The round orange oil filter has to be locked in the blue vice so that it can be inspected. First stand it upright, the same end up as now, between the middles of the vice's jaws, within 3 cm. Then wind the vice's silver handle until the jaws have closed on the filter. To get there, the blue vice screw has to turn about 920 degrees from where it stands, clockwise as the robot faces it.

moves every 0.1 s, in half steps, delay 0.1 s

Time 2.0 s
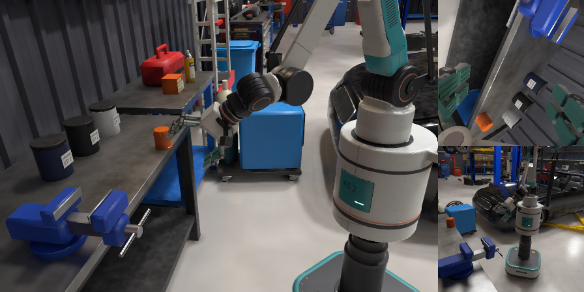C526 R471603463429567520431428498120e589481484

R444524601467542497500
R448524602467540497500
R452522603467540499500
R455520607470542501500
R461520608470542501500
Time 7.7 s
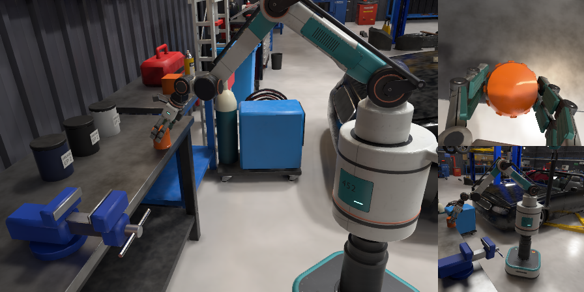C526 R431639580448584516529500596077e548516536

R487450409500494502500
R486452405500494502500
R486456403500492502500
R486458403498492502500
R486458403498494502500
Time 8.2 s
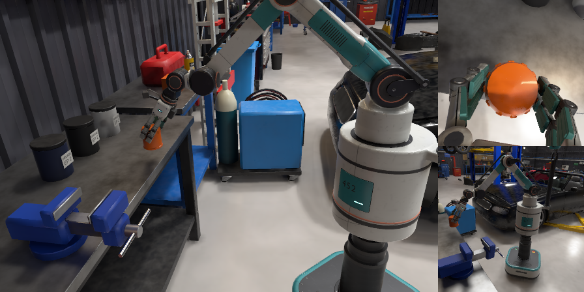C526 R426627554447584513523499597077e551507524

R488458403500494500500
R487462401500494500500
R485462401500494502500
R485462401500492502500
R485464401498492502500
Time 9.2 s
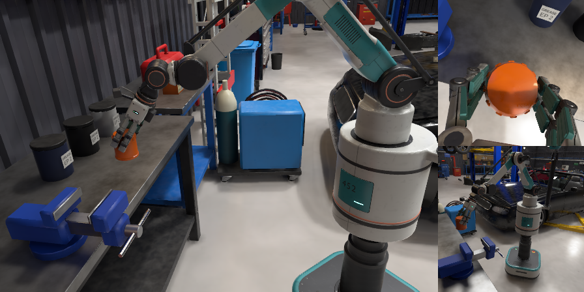C526 R417609498445583508512499599077e556500501

R487470401498492500500
R487470401498494502500
R487472399500494502500
R487476397500494502500
R487478397498494500500
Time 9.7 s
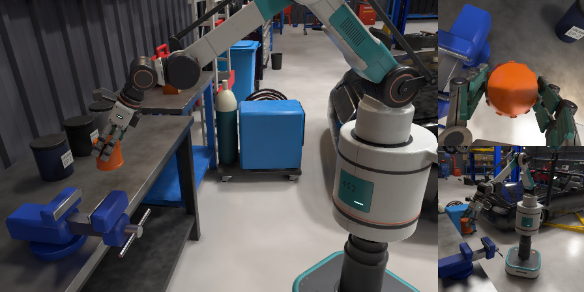C526 R412602470444583504506499600077e555502490

R489482396498492500500
R489486396500492502500
R489492400500494502500
R491498408498494500500
R494502426498494500500
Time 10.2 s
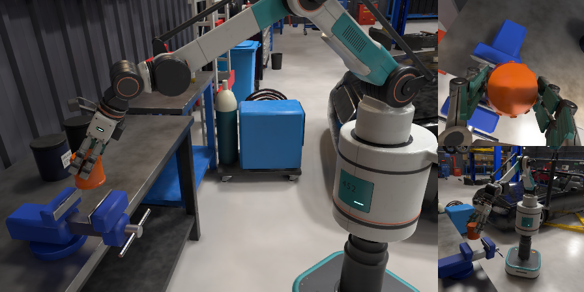C526 R408600442444583501500499600077e552508479

R497502448
R500500476500498500500
hold
hold
hold
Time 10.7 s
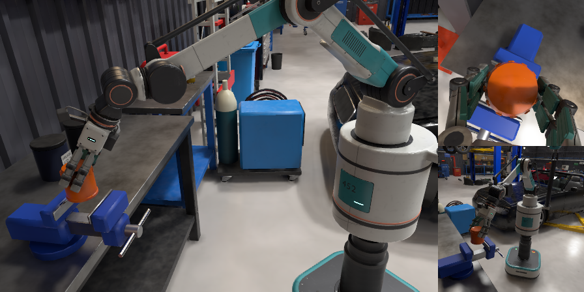C526 R407601432445583499498499600077e550513474

hold
R500506500
R496516499498500500500
R496526499
R500534500
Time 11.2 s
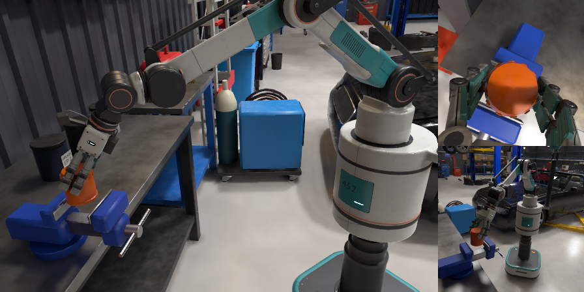C526 R406604432445583499498500600077e549514474

R504538501
R504540501
R502536500
R502530500
R502520500
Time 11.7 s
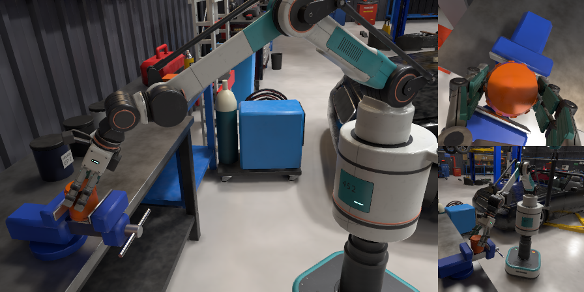C526 R406616432444583499498500600077e546519473

R504512501
R504504501
hold
hold
R502498500500500502531
hold
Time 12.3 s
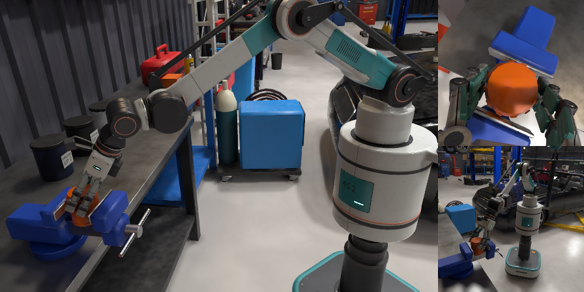C526 R406619432445583499498500600077e544521472

R502496500500500500500
hold
hold
hold
hold
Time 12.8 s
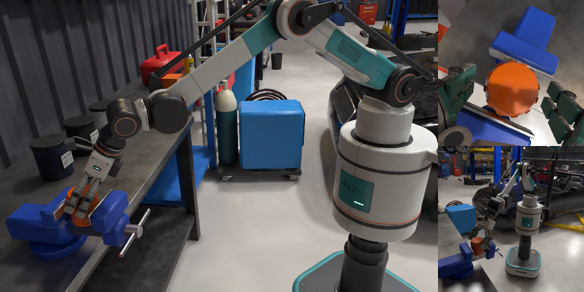C526 R406619432444583499498500600108e544521472

hold
R507484503499504504500
R515472504500508510500
R531462501501512518500
R546458498500514522500
R565466499502514524500
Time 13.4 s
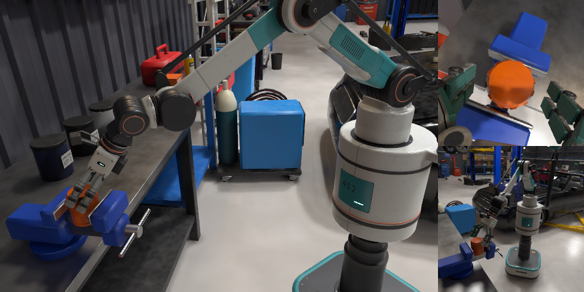C526 R409615432438578502503500600108e549515472

R579478501504512526463
R584494502504510526500
R584510506504510524460
R576528507504510522460
R566546509503510520460
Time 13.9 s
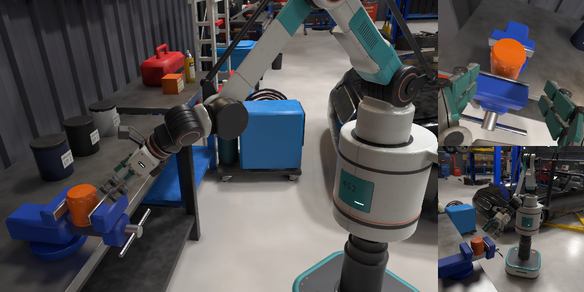C526 R430611433422561511514501599091e561503469

R543562513503508518460
R519570515504506513460
R500560514504504510462
R492542512
R493520507
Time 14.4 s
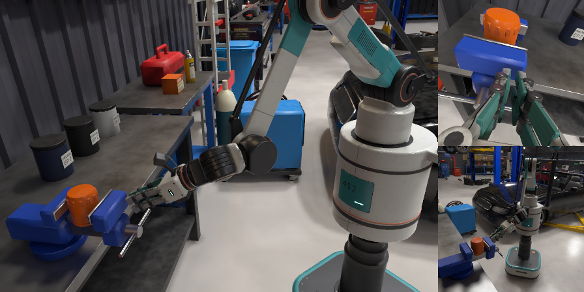C526 R439627435414547517520500598000e556512462

R499504504500502500500
hold
hold
hold
hold
R500498502
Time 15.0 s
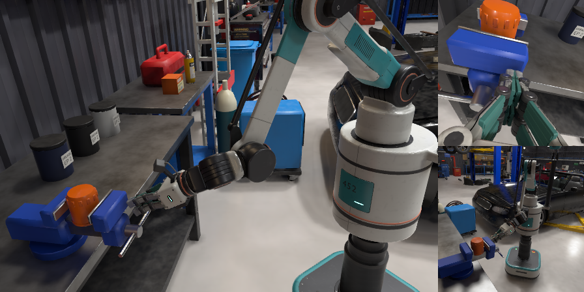C526 R438630436414547518521500598000e554515461

hold
R500498502
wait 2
R503514518500498500500
R507534531
R507560529
R505580515
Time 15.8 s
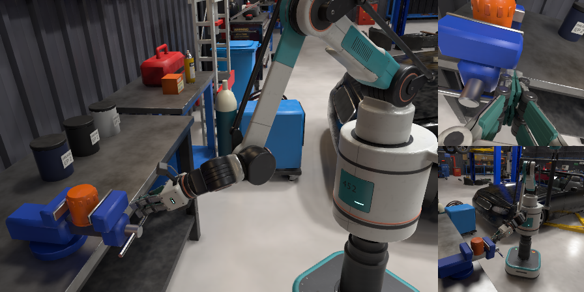C526 R439636440413547518520500598000e552517462

R501588492
R498582464
R495562436
R490538416
R483516387
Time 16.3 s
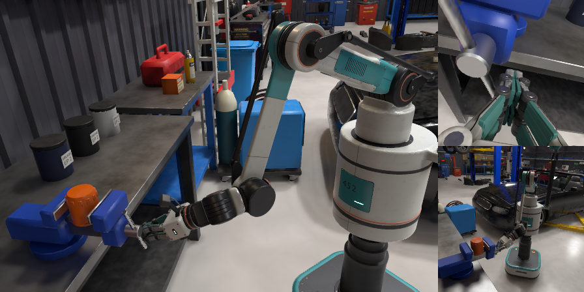C526 R438655437413545521524501597000e544536455

R481494375
R489448413
R491418445
R494406475
R497402496
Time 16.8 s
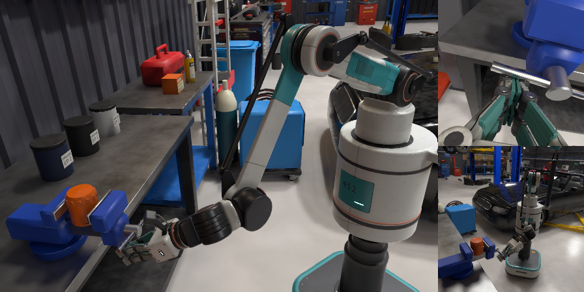C526 R434646410414547518521500598000e550536446

R501408528
R505420556
R509446580
R510474594
R510506596
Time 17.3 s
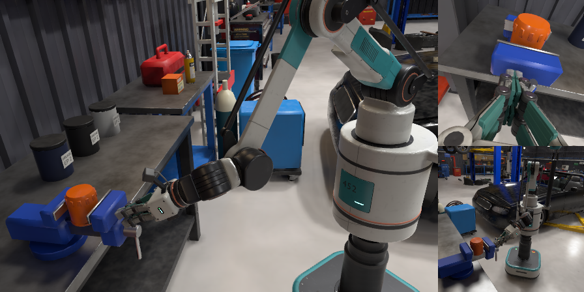C526 R436627423414547517520500598000e556517455

R511534591
R512560573
R511580551
R505590517
R502590489
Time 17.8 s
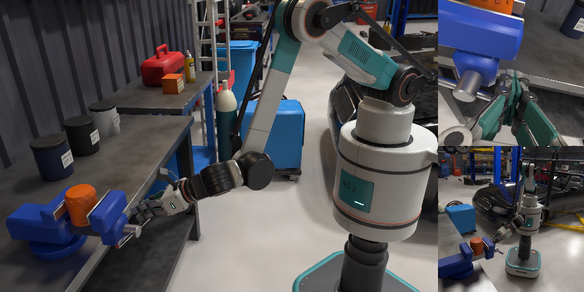C526 R438641442413546517520501598000e549521461

R497578456
R493560432
R490532415
R484516379
R485482389
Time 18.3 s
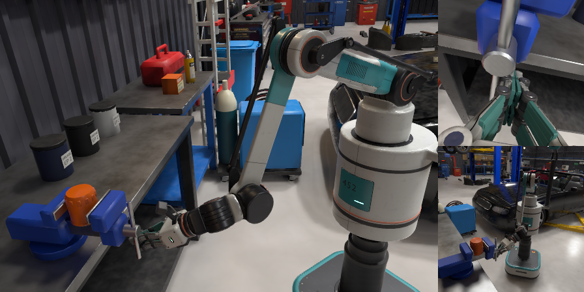C526 R436658427413546519522501598000e545539452

R490440418
R492414451
R494404477
R497402505
R502408534
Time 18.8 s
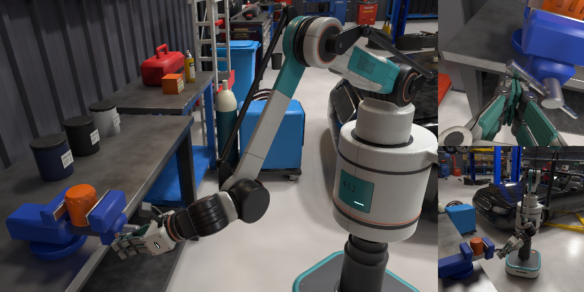C526 R433640410414547518520500598000e551532447

R507426564
R510450584
R510482594
R512510597
R513542587
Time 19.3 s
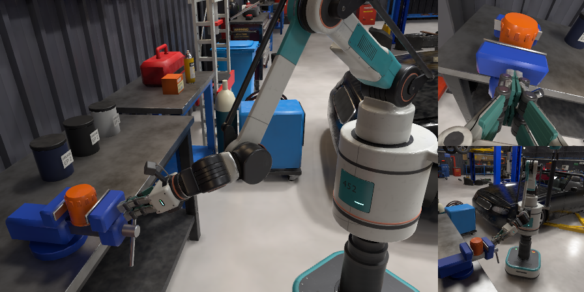C526 R435627429413547517520500598000e555515458

R512564571
R507582541
R504592513
R501590480
R496576452
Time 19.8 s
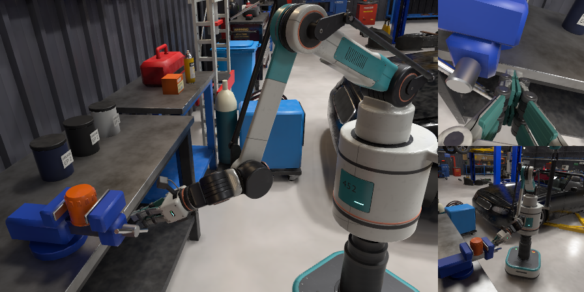C526 R437648441413546517520501598000e546526460

R494552426
R490528406
R482506383
R486468405
R490434431
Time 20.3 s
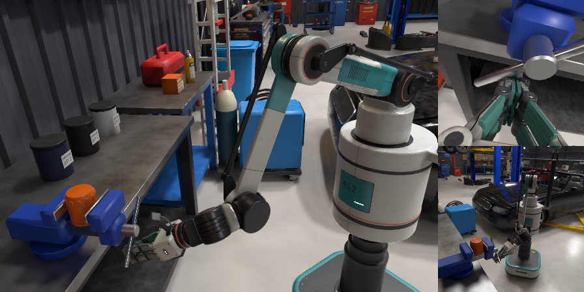C526 R434657419413547518521500598000e546541449

R492414451
R495402481
R497402509
R503414540
R506432560
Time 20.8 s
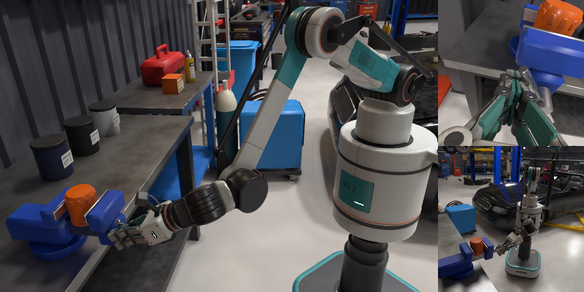C526 R432634412414547518520500598000e553527449

R506456558
R506478546
R503490528
hold
hold
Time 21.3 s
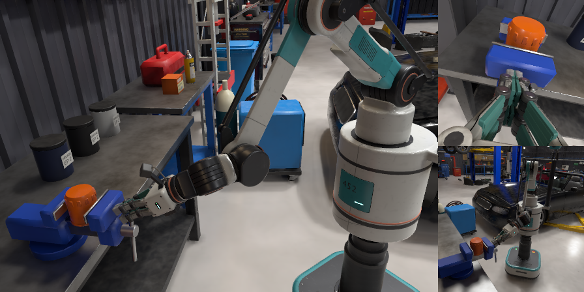C526 R434626423414547517520500598000e556516457

hold
R501498504
R502498510
R502496514
R503496516
R503498516
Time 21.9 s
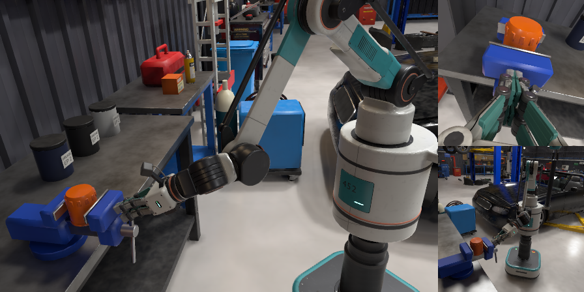C526 R434626425413547517520500598000e555516457

R503498516
R501498516
R501498518
R503500518
R503500518
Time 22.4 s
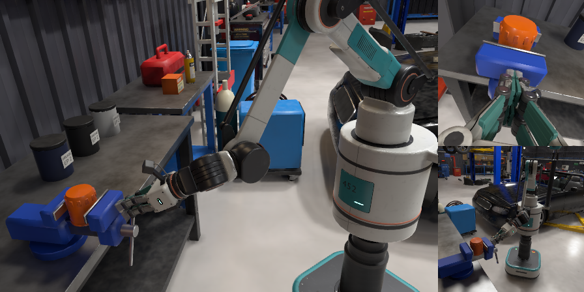C526 R434626428413547517520501598000e555515459

R503500518
R503500518
R503500520
R504502522
R504502524
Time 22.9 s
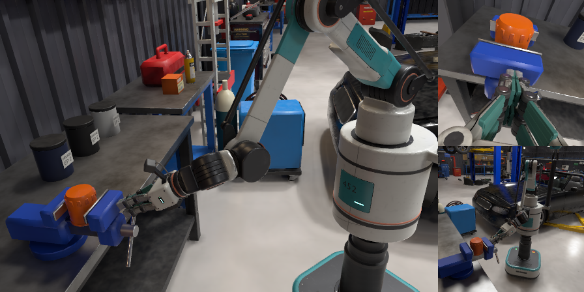C526 R434626429413547517519501598000e555515460

R500496502500500500500
R500494502502502500500
hold
hold
R503498504
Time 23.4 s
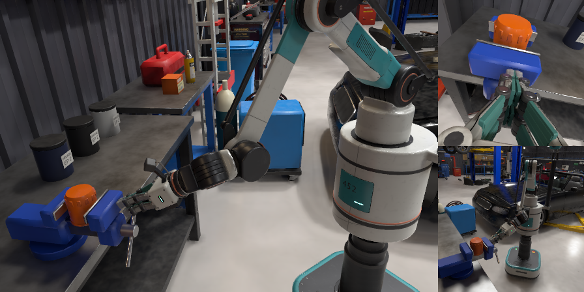C526 R434626430413546517520501598000e555515460

hold
R502496502
R513490494502502498500
R525480482501502494520
R547468476499500492500
R564462481498500490540
R573460490498500490540
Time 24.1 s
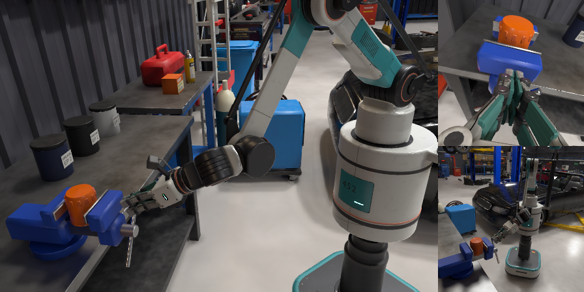C526 R440622426415550518520500598009e559510459

R571464498498500490540
R559472500499500492540
R543478503499500494540
R523488502499500496537
hold
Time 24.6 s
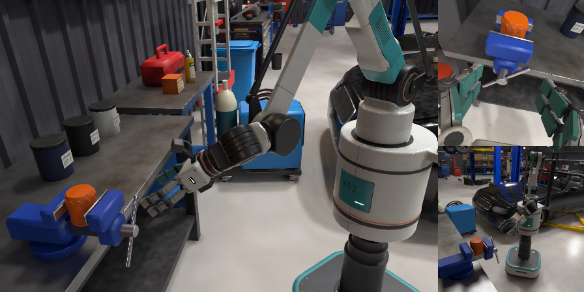C526 R457614425419556517520500598099e571498462

hold
R500496502
hold
hold
hold
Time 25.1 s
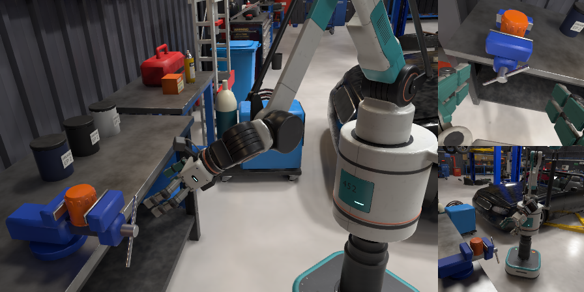C526 R458614425420557517520499598120e572498462

hold
hold
hold
hold
hold
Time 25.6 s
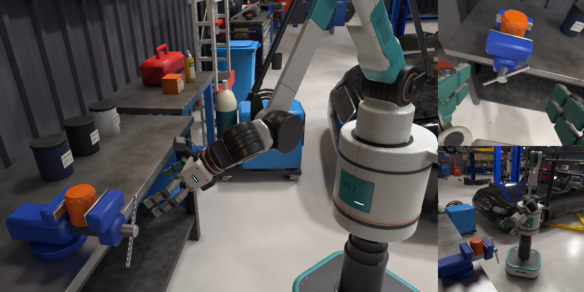C526 R458614425420557517520499598120e572498462

hold
hold
hold
hold
hold
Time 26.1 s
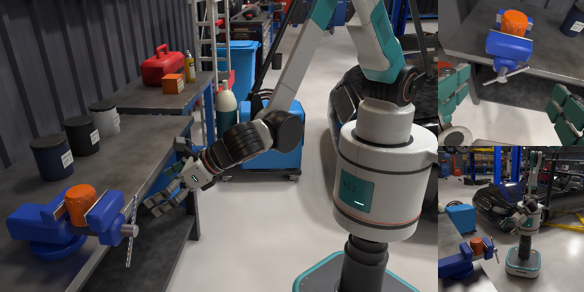C526 R458614425420557517520499598120e572498462

done
